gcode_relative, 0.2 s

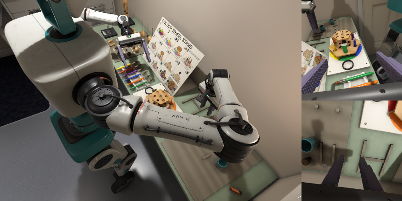R 497 -330 94, 15 -2 -99, 19 98 1, 40. L 384 97 165, -25 -85 -47, -96 28 0, 128. Base. Camera -13 -482 787, 38 44 -82, 77 -63 2

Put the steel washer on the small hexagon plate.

T1 G91 G1 X30.4 Y-43.4 Z-18.0 A-0.2 B-1.5 C-0.3 S40.4
